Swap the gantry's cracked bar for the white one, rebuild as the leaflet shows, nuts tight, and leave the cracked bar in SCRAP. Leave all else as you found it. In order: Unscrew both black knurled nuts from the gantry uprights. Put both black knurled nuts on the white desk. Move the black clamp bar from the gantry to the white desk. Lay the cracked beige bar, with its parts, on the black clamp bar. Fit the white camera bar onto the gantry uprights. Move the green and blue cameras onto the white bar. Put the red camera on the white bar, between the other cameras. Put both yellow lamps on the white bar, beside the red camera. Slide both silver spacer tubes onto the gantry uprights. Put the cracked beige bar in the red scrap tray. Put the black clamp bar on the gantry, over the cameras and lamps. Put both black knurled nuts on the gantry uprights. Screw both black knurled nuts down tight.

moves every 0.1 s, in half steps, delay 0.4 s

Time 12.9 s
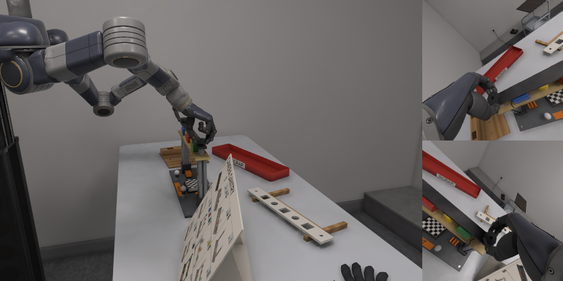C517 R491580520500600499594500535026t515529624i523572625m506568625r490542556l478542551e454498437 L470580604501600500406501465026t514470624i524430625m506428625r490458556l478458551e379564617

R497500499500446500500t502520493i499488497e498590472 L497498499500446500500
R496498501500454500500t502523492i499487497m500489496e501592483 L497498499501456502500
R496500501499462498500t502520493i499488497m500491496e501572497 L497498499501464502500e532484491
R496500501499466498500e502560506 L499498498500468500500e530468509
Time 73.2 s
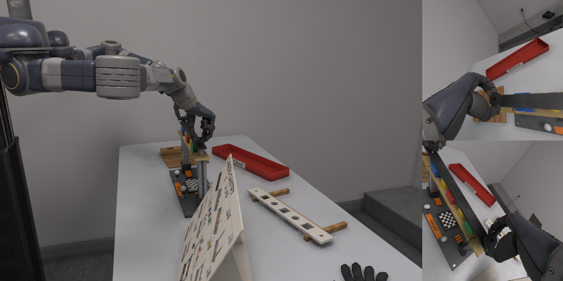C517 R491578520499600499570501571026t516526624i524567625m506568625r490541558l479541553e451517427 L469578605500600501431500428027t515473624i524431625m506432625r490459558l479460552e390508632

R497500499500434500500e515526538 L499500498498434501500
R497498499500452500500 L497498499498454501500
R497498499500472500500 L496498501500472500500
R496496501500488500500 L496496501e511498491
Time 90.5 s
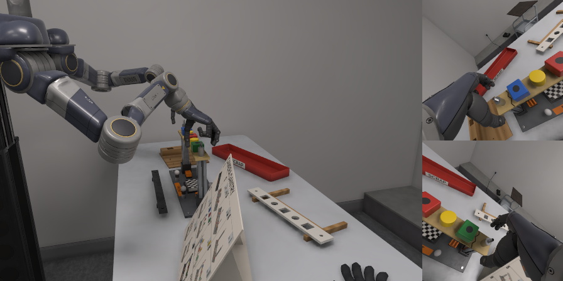C517 R492582520500600500597500524074t515502625i524592626m507591625r490540566l479539559e445555441 L470582605500600500403500476075t515498624i524409625m506408626r490460566l478461559e373540633

hold
R496526498t500508500i500493500m499492500 L496526498500498500500t500491500i500508500m500508500
R496552498t500511500i500490500m499488500 L498552497t500488500i500512500m500512500
R498560497500502500500t500511500i500490500m500488500 L498560497t500488500i500512500m500512500
R499554498t500510500i500490500m500488500 L499554498t500489500i500512500m500512500e493526490
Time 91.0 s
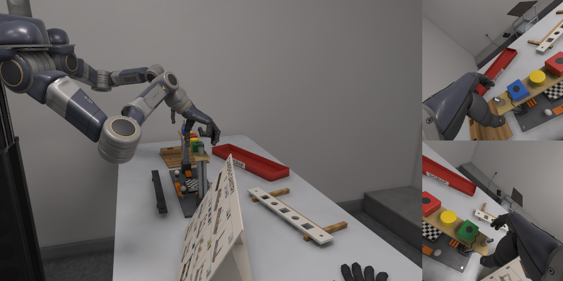C517 R492582520500600500597500525074t515502625i524592626m507591625r490540566l479539559e445555441 L470582605500600500403500476075t515498624i524409625m506408626r490460566l478461559e373540633

R497540499t500509500i500491500m500495500 L497540499t500499500i500501500m500501500e496516493
R496522498t500497500i500494500m500499500 L496522498t501495500i499502500m500502499r500500499l501500499e499508496
R498508497t500499499i500499499m500499499 L496510498t501493499r500500497l501500497
Rt500504499i499497499m500497499r500500499l500500499 Lt501490499i499506499m500506499
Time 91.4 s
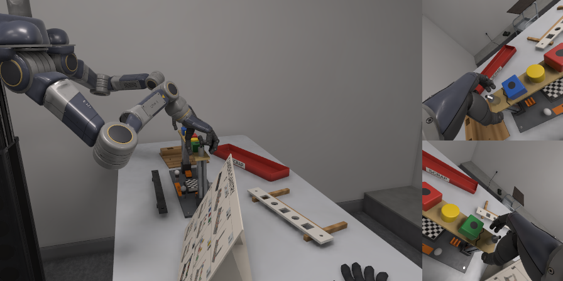C517 R491591520500600500597500525055t515512625i524583626m506581625r490540566l479539559e441560441 L470591605500600500403500475054t515488624i524419625m506419626r490460566l478461559e372545631

Rt501512499i499495499m500493499r500500497l501500497 Lt500490498i500507499m500507499r500500497
Rt501514498i499493499m500492498 L499498498t500490499i500508499m500507499r500500497l500500498
Rt501513498i500491499m500492499r500500497 Lt500489498i500509499m500506499l500500498
Ri500490499r500500497l501501497 Lt501488498i499509499r500500497l501499498
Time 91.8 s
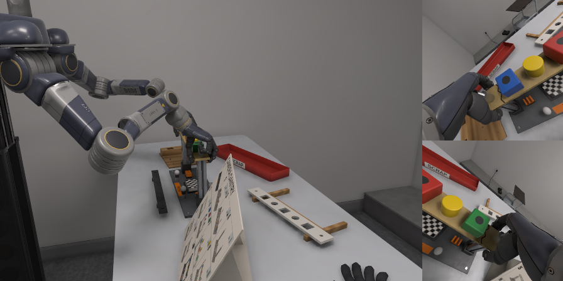C517 R491597520500600500597500524047t515514625i524576626m506577625r490540566l479539559e439562441 L470597605500600500403500475045t515483624i523422626m506423625r490460565l479461558e371548630

R497494499t500511498 L499492498t501487498i499509499r500500497l501499498
R497488499t500510498i499492499r500500497 L499488498l500499498
R497482499t500507499i499494499m500499500r500501497l500500498 L498482497r500499497l500500498
R497482499t500505499i499496499m500501500l500500498 L498480497t501489498i500508499l500499498
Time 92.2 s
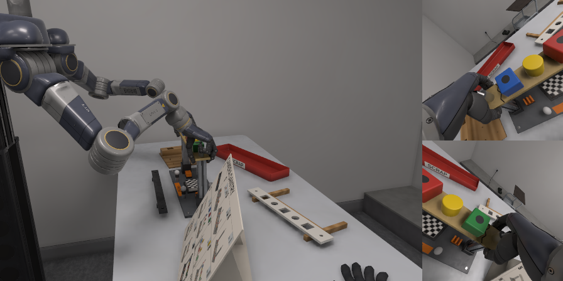C517 R491597520500600500597500524037t515521624i523574625m506570624r490540563l479539557e439562441 L470597605500600500403500475038t515480624i524425625m506428624r490460561l479461555e371548630

R497488499t500503500i500496500l500501499 L498486497t500490498i500507499m500502499
Rt500502500i500497500m500501500r499502499l500501500 Lt500491499i500506499m500502500r499499499l500499499
R499496498t500502500r499501501l500501501 Lt500492499m500501500
Rt500502500m500501500r500500502l500500502 Lr499498499l500499499
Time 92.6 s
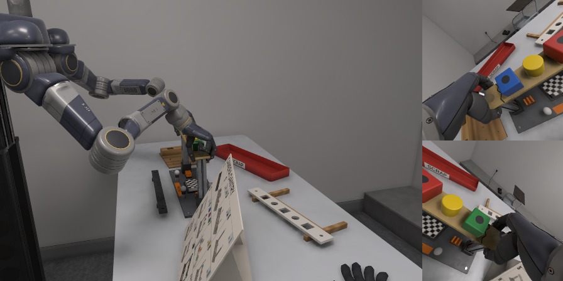C517 R491596520500600500597500524036t515520624i524573625m506569625r490540560l479540554e439562441 L470596605500600500403500475037t515479624i523426625m506429624r490460558l479460553e372547630

Ri500497499r500500503l500499502 Lt501492499
Rt501502500r500500503l501499502 Lt501493499i499505500
R498496497t501504500m500499500r500500502
Rt501508499i500496500m500497500r500499500 Lm500501500l500500501
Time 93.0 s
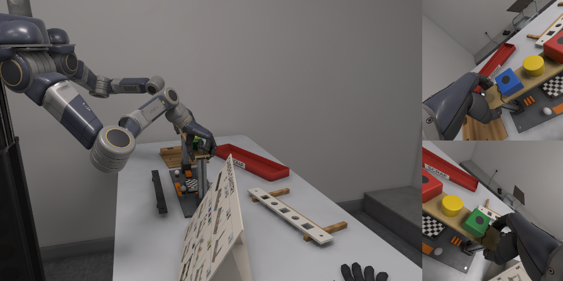C517 R491595520500600500597500524039t515518624i524573626m506570625r490542558l479541553e440561441 L470594605500600500403500475038t515480624i524425625m506428625r490459557l479459551e372547631

Rt501511498i499495499m500496499r500501497l500501498 Lt501494499
Rt501509498r500500497 Li500505499r500500501l500501501
Rt500507499i499494499 Lt501495499l501501501
Rt500504500i500495500m500499500r500501498l500500499 L497496499r500500502l501501501
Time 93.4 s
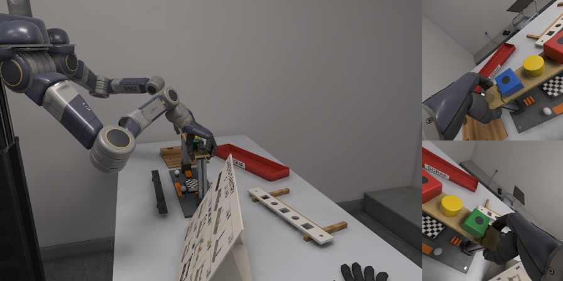C517 R492594520500600500597500524040t515517624i524573625m506571625r490541562l479540556e440561441 L470594605500600500403500475039t515480624i523425626m506428625r490457556l478458551e372547631

R497486499t500503500i500496500r500501500 L497484499t500493499
R497466499m500500501r500500501l500500501e517480501 L499464498t500490498i499505499m500502499r500500501
R498446497t501504500i500497500 L498446497t501489498i499506499r500500499l500500499
R498430497t501503500m500501500r500499502l501499502 L498432497r500500498l500499499e513464513
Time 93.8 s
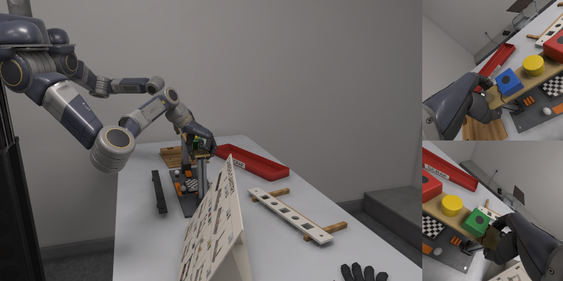C517 R492594520500600500597500524037t515519624i523573625m506569624r490541559l478541553e440561441 L470594605500600500403500475039t516481624i524425625m506428625r490457557l478459552e372547631

R491424497r500499502l501499502 L491424497i500507499m500503499e509462513
R479424494t500502500r500499503l501499502 L479422494t501489498r500499499e502462513
R455444489l500500502 L455444489e479478512
R420478481 L422478480e446502509
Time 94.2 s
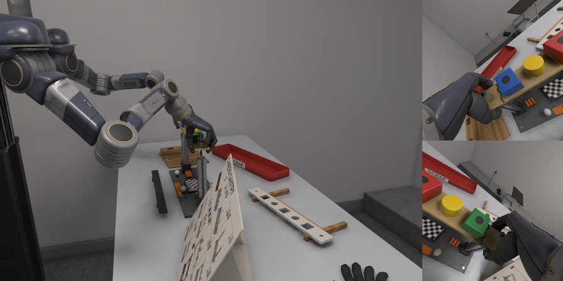C517 R492588520500600500597500524038t515518624i524573626m506569625r490542559l478541554e442558441 L470588605500600500403500475038t515480624i523425625m506428625r490458558l478459552e372544632

R405520476i500498499r500500501l500500501 L408520477t501490499r500500499e429522501
R416556479r500500501 L416556479e427538491
R438582483l500500501 L438582483e435550481
R458598487r500500501 L459596489t501491499m500502500e445552474
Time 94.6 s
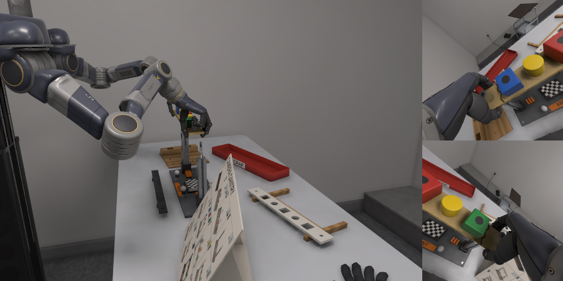C517 R485573519500600500597500524040t515517625i524573626m506570625r490540563l479540557e446553441 L463573603500600500403500475037t516479624i524426625m506429624r490457556l478458551e371537635

R467604490t500504499i499497500m500499500 L470604491t501492499i499506500m500501500e452550472
R468604492t500505499l501500500e442538478 L470604491t501493499i499505500e456546469
R467604493r500500499l501500499e446530480 L467602490t500494499m500501500e457542468
R467604490t500504500e450522483 L467602490t500495499i499504499m499500500r500500501e461538466
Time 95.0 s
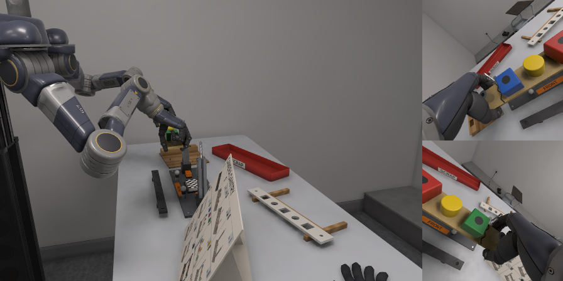C517 R469587514500600500597500524040t515517625i524573625m506570625r490540564l478540557e436562435 L447587599500600500403500475037t516480624i524426625m506429624r490457556l478458551e355545633

R470598491t500503500e460516486 L470598491500502500500t500497499m500499500r500501502l501501501e468534466
R474588493e470512491 L476588492t501497500r500501503l501501502e476528471
R479568494500502500500t500503500e479508497 L479568494t501493500m500501500e482522476
R485546496i500498500 L485544496t501489499i500506500m500504499r500500501e489514483
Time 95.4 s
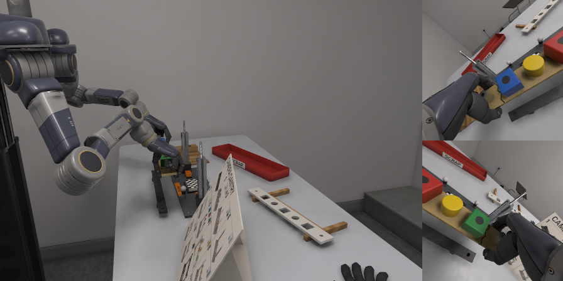C517 R462611513500600500597500524039t515518624i523573626m506570625r490540564l479540557e423571430 L441610597500600500403500475038t515480624i523425626m506428625r490457556l478458551e345555626

R491524497t500503500r500500501l500500501 L491524497t501485497i500507499m500506498r500499499l500500499e494508492
Lt501488498m500504499r500499498e499504498
R497498499m500501500 Lt501492498i500506499m500502499l500499498
Lt501496499i500505499m500500501
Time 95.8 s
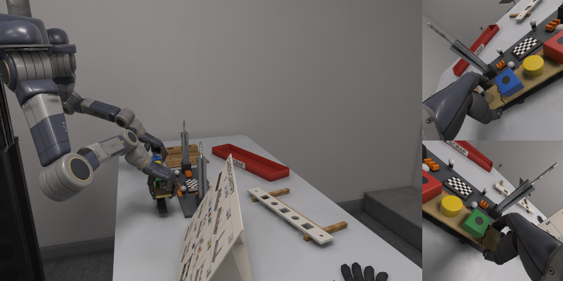C517 R458628511500600500597500523040t515517625i523573626m506570625r490540563l479540557e416574427 L436628596500600500403500476039t515481625i523425625m506428625r490458559l479459553e339561619

Rt500502499 Lt501497500i500504500l501500500
Rm500499500 Lr500501501l501501501
Rm500499500 Lt500494499m500501499
Rt501503500 Lt500495499m500500499l500500501
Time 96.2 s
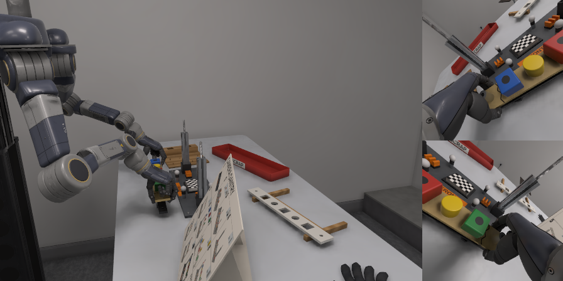C517 R457631511500600500597500523040t515517625i523573626m506570625r490540564l479540558e415574427 L435630596500600500403500476037t515480624i524425625m506429624r490457557l478459552e338563618

Rt501505500i500497500m500499500 Lt500496499i500503499r500500501l500500501
Rr500500499l500500499 Lt501497500m500499500r500500502l500500502
Lt501495499
R497500499t501504500i500497499 Lt501491499i499505500m500502500l500500501
Rt501503500 L499500498t501487498i499507500m500504499r500500498l500500499
R499508498 L499508498i499508499m500505499l500499498
R499516498i500498500l500500501 L499518498t501489498
R497522499502498499500r500500501 L499522498502500499500t501493499i500507499m500502500r499499498l500499498
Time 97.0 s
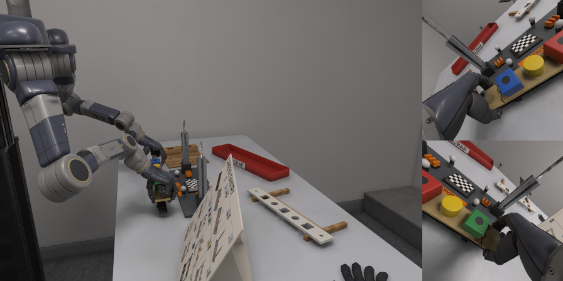C517 R457630511500600500597500523040t515517624i524573626m506570625r490540563l479540557e415574427 L436630596500600500403500476039t516481624i524425625m506428625r490458560l478459554e338563618

R497522499t500503500 L499522498t501495499i500505499m500501500
R500520500 L499520498t501496500i500504500m500499500r499500500l501500500
R500518500m500501500 L497518499t501497500i500503500r500501502l501501502
R497516499 L497516499m500499500r500501503l501501503
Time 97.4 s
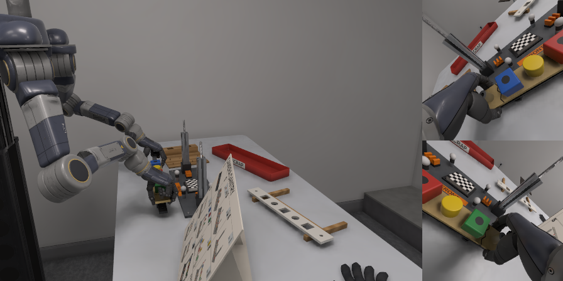C517 R457633511500600500597500523040t515517625i524573626m506570625r490540563l479540557e415575428 L436633596500600500403500476036t515479624i523426625m506430625r490458558l478459552e338564617

R497516499 L499516498t500497500r500501503l501501503
R497512499 L499512498r500501503l501501503
R499508498 L499508498t500498500i500503500r500501503
R499504498 L499504498m500499500l500501502
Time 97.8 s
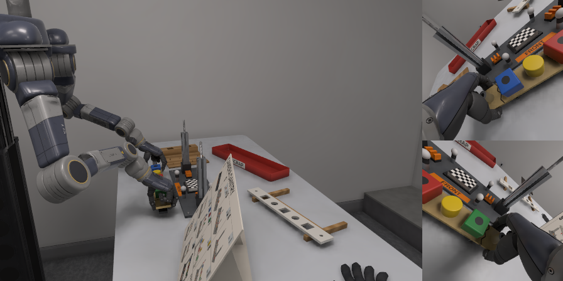C517 R457638511500600500597500524040t515517625i524573626m506570625r490540564l478540558e414575428 L436638596500600500403500476038t516481624i524425626m506429625r489458557l478459552e338566615

Lr500500502
Ll500500501
hold
R499500498t500502500 L497500499t500499500i500501500
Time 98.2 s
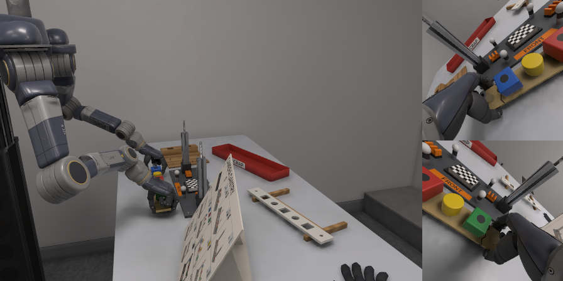C517 R457641511500600500597500524040t515517625i524573626m506571625r490540564l478540558e413576428 L436641596500600500403500476039t515481625i524426626m506429625r490459561l479460556e338567614

Rt500501500i500499500
Rt500499500i500501500m500501500 Lt500501500i500499500m500499500
Rt500497500i500503500m500503500 L499498498t500502500i500498500m500498500
Rt500496500i500504500m500504500 Lt500504500i500496500m500496500
Rt500495500i500505500m500505500 Lt500505500i500495500m500495500
Rt500490500i500511500m500513500r500500501l500500501 Lt500511499i500489499m500488500r500500501l500500501
Ri500511500m500513500 Lt500513499i500486499m500485500r500500502
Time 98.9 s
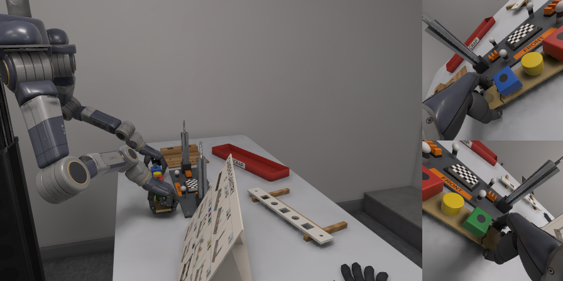C517 R457641511500600500597500524040t515517625i524573626m506571625r490540564l478540558e413576429 L436641596500600500403500476040t515482625i524426626m506427625r490459563l478460557e338567614

Rr500500502 Lt500511500
Ri500503499 Lt500506500l501500501
Rl501499501 Li500499500r500501501
hold
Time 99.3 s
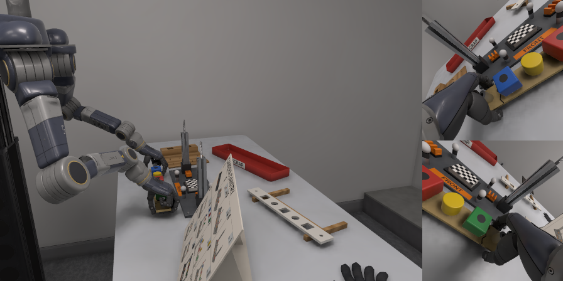C517 R457641511500600500597500524052t515511625i524580626m507578626r490540564l478540558e413576429 L436641596500600500403500476052t515487625i524419626m507421625r490459563l478460557e338567614

Rt500501500 Ll500500501
hold
R497496499 L497496499
R497494499 L497494499
R499492498 L499492498
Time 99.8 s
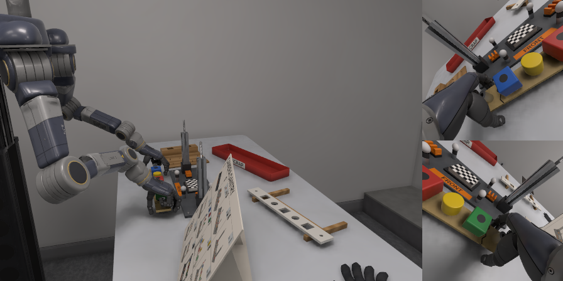C517 R457641511500600500597500524067t515505625i524588625m507587625r490540566l479539560e413576429 L436641596500600500403500476074t515498624i524409625m507409625r490460566l479461559e338567614

R499488498 L499488498
R499482498 L499482498
R499468498 L498468501
R499452498 L497452499
R499430498 L499430498
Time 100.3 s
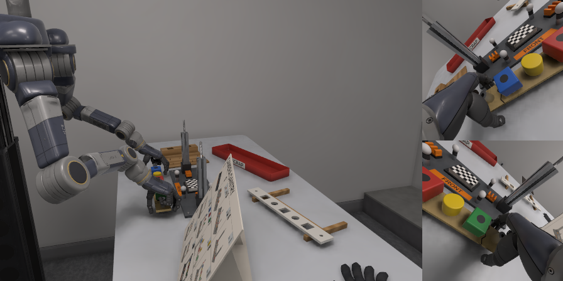C517 R457640511500600500597500524067t515506625i524588625m507587625r490540566l479539560e413576428 L436640596500600500403500476074t515498624i524409625m507409625r490460566l478461560e338567614

R499410498e518488495 L499408498e502462532
R497398499e524486501 L499396498
R497392499 L499392498
R499390498 L496390498
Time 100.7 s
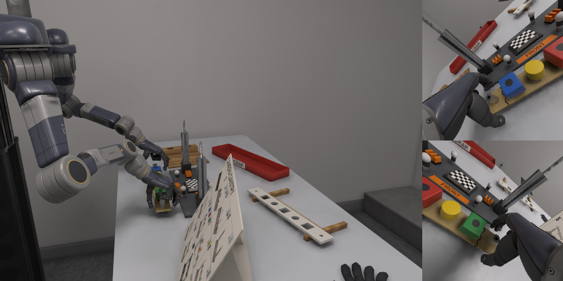C517 R457633511500600501597500524067t515506625i524588625m507587625r490540566l479539560e414575427 L436634596500600500403500476074t515498624i524409625m507409625r490460566l478461560e338564616

R499390498e536490522 L496390498
R499390498e548484528 L499390498
R499392498e556478535 L499390498e527450533
R499392498e564470539 L499390498e528444532
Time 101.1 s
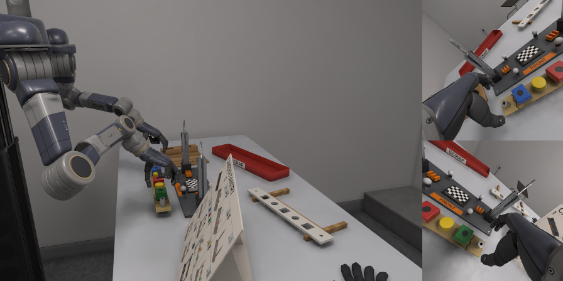C517 R457612511500600501597500524067t515506625i524588625m507587625r490540566l479539560e418572427 L436612596500600501403500476074t515498624i524409625m507409625r490460566l478461560e338556623

R501394494e565462536 L499394498e530446528
R511408469e542462508 L498414497e526456521
R525426440e519456463 L498438497e519466514
R534444417e500442416 L498460497
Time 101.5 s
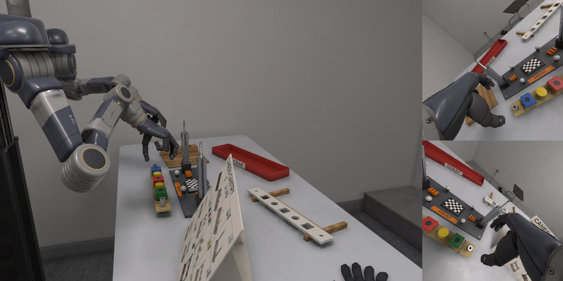C517 R457588511500600500597500524067t515506625i524588625m507587625r490540566l479539560e428569433 L435588596500600500403500476074t515498624i524409625m507409625r490460566l478461560e342546630

R538458405e478444402 L498476497
R537466411e461468420 L498484497
R531472424e460488447 L499488498
R522480447 L498492501
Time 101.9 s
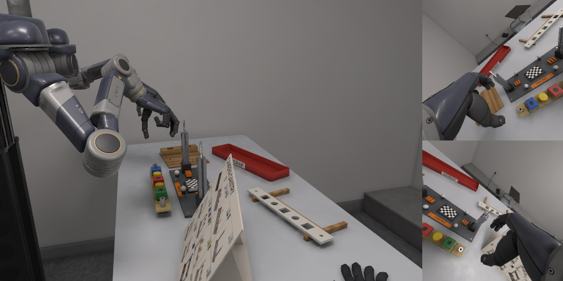C517 R460568505500600500597500524067t515506625i524588625m507587625r490540566l479539560e437561433 L435569596500600500403500476074t515498624i524409625m507409625r490460566l478461560e347537635

R514486467 L499494503
R504492485
R499498496
hold
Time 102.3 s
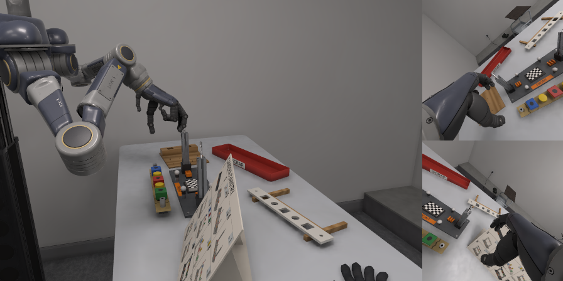C517 R468560487500600501597500525067t515506625i524588625m507587625r490540566l479539560e431553416 L435565595500600501403500476074t515498624i524409625m507409625r490460566l478461560e349534636

hold
R497500499500498500500
hold
L497500499
hold
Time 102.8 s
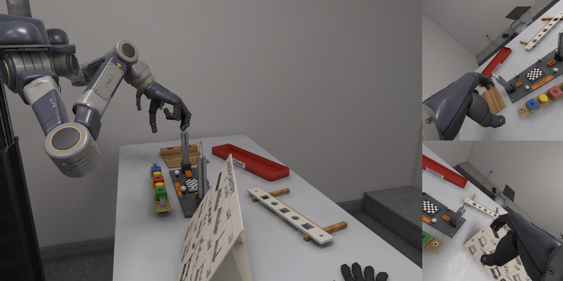C517 R470558483500600500597500524067t515506625i524588625m507587625r490540566l479539560e428553414 L435565596500600500403500476074t515498624i524409625m507409625r490460566l478461560e349534636

hold
B501500499
B501501495
B503501487
B505501477
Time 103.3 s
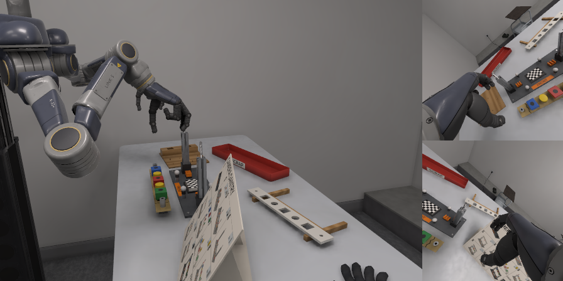C517 R470559483500600500597500525067t515506625i524588625m507587625r490540566l479539560e428553414 L435565596500600500403500476074t515498624i524409625m507409625r490460566l478461560e349534636

B508501467
L501500497 B509502458
B511502451
B513502444
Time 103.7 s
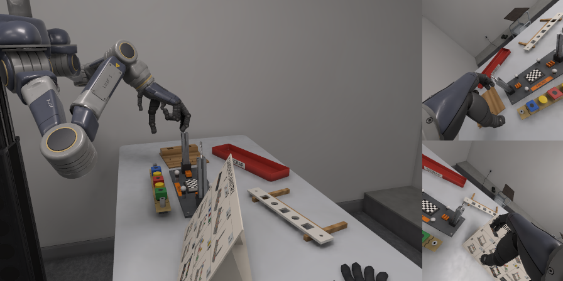C517 R470558480500600500597500523067t515506625i524588625m507587625r490540566l479539560e427553413 L438565594500600500402500478074t515498624i524409625m507409625r490460566l478461560e351534636

B515502437
B516503431
B516503426
B517502423
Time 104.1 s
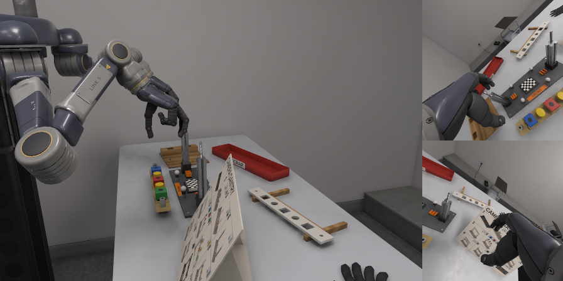C517 R469559466500600500600500510067t515506625i524588625m507587625r490540566l479539560e419553406 L453565584500600500400500492074t515498624i524409625m507409625r490460566l478461560e371534637

B518502421
B518503420
B518503419
B518502420
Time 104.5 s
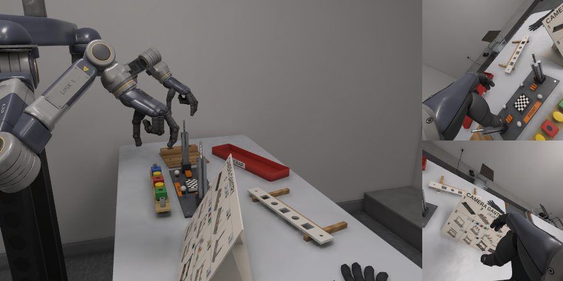C517 R464559445500600500599500488067t515506625i524588625m507587625r490540566l479539560e403553397 L474565563500600500401500513074t515498624i524409625m507409625r490460566l478461560e403534633

B518502423
B517503426
B516503431
B514502436
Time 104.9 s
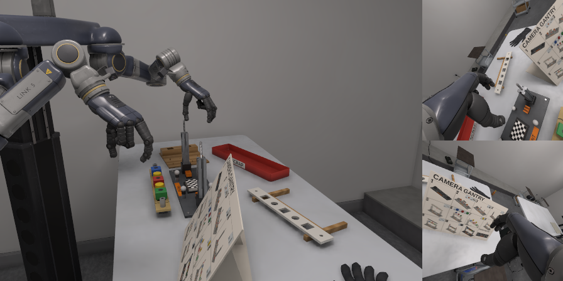C517 R453559422500600500593500464067t515506625i524588625m507587625r490540566l479539560e382553391 L491565535500600500407500537074t515498624i524409625m507409625r490460566l478461560e439534620

B513502443
B511502450
B509502458
B507501467
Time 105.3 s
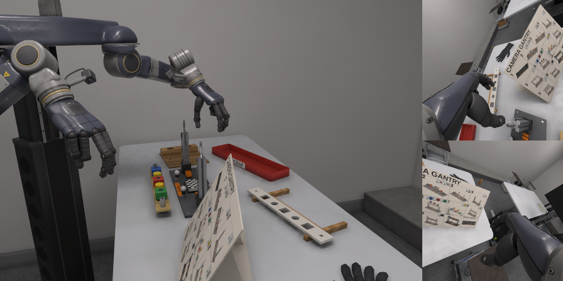C517 R439559405500600500583500445067t515506625i524588625m507587625r490540566l479539560e362553390 L500565506500600500417500556074t515498624i524409625m507409625r490460566l478461560e469534600

B506501476
B504501485
hold
hold
